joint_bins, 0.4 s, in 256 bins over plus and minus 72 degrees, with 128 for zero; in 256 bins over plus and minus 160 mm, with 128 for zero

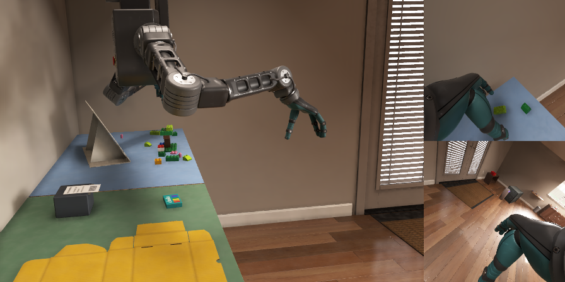R joints 0 65 -6 114 48 -61 28, 506 -407 1020, 0 0 -100, 100 0 0, 96, tips 15 -12 123, 21 106 124, 4 106 125, -13 107 122. L joints -31 30 63 104 21 -79 39, 189 774 1002, 2 -1 -100, -15 -99 0, 56, tips 15 2 124, 15 -95 126, 6 -43 74, -10 -40 66. Torso joints 548. Base. Camera -127 -1647 1334, 24 94 -23, 97 -25 -3

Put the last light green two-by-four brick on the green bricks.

128 128 128 128 128 128 128 255 128 128 128 128 128 128 128 128 128 128 128 128 146 142 122 102 103 107 168 149 128 128 128 128 128 128 128 128 128 128 128 128 129 128 128 128
